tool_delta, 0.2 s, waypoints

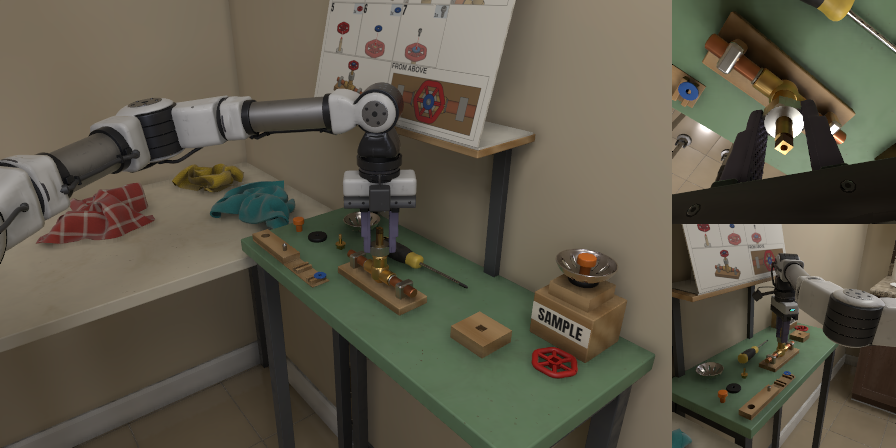R 56 401 775, 0 100 0, 100 0 -6, 30. Camera 485, -2 42 91, 100 4 0

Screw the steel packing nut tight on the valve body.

R499500500499500558470
